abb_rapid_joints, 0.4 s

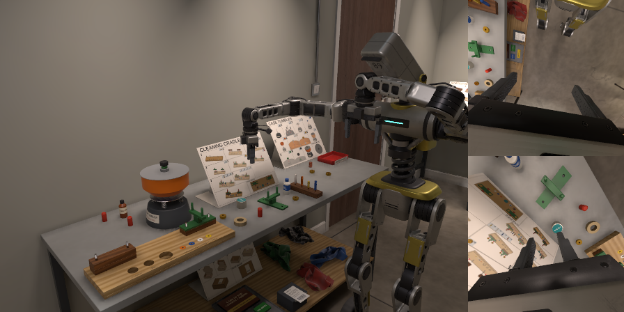R joints 80 83 -79 86 88 -92 33, 394 -519 222, -1 -1 -100, 50 87 -1, 43. L joints 116 8 -79 106 -61 96 -79, 276 -38 392, 0 0 -100, 0 100 0, 110. Torso joints 475. Base. Camera 1512 675 773, -62 -72 -31, -76 65 -3
T_ROB_R: MoveAbsJ [80.2,82.7,-78.6,86.3,88.2,-92.0,33.4], vmax, fine, tool0;
T_ROB_R: g_MoveTo 43.3;
T_ROB_L: MoveAbsJ [116.1,8.4,-79.5,105.8,-61.1,95.6,-78.6], vmax, fine, tool0;
T_ROB_L: g_MoveTo 110.0;
Set_torso [474.9];
Set_base [0.0,0.0,0.0];

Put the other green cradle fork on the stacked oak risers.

T_ROB_R: MoveAbsJ [74.6,86.8,-81.3,98.2,88.1,-84.0,25.4], vmax, fine, tool0;
Set_base [0.2,0.0,0.0];
